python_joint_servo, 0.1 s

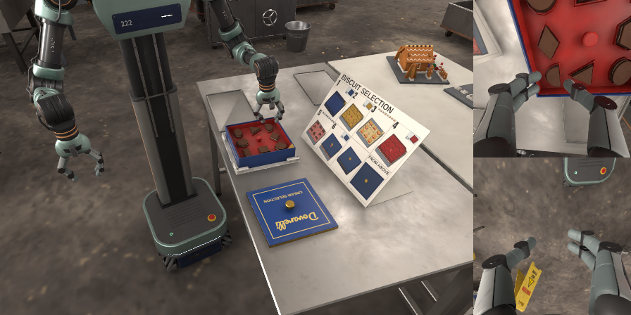R joints -1 27 113 29 -110 -79, 401 -339 154, 0 0 -100, 0 100 0, 50, tips 0 -34 145, 12 33 146, -12 33 146. L joints -11 22 113 15 -105 75, 344 352 95, -6 13 -99, -37 -92 -10, 36, tips 0 27 145, 12 -25 147, -12 -28 147. Torso joints 904. Base. Camera 1267 -222 822, -69 32 -65, 44 90 -4
right.servo_j([-0.011, 0.468, 1.967, 0.499, -1.913, -1.384])
right.gripper.move(0.050)
right.move_thumb(0.000, -0.034, 0.145)
right.move_index(0.012, 0.033, 0.146)
right.move_middle(-0.012, 0.033, 0.146)
left.servo_j([-0.190, 0.382, 1.977, 0.257, -1.831, 1.312])
left.gripper.move(0.036)
left.move_thumb(0.000, 0.027, 0.145)
left.move_index(0.012, -0.025, 0.147)
left.move_middle(-0.012, -0.028, 0.147)
torso.move(0.904)
base.move(0.000, 0.000, 0.000)

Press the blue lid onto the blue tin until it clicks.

right.servo_j([-0.010, 0.468, 1.965, 0.499, -1.912, -1.385])
right.gripper.move(0.049)
left.servo_j([-0.087, 0.294, 1.932, 0.174, -1.900, 1.259])
left.gripper.move(0.034)
left.move_thumb(0.000, 0.026, 0.145)
left.move_index(0.012, -0.024, 0.147)
left.move_middle(-0.012, -0.026, 0.147)
